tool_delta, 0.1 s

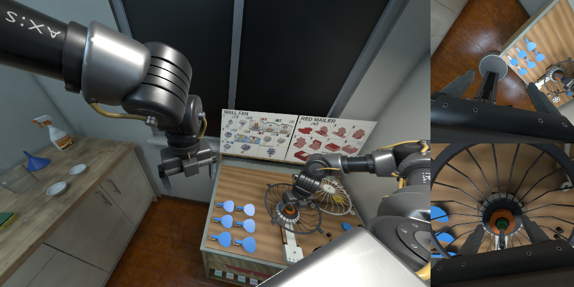R 366 684 349, 0 100 0, 100 0 7, 78. L -67 335 245, 0 100 0, 93 0 37, 110. Base. Head -22 39. Camera 1637, 0 63 78, 100 0 0

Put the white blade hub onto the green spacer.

R500500490 L500500500 B500500500
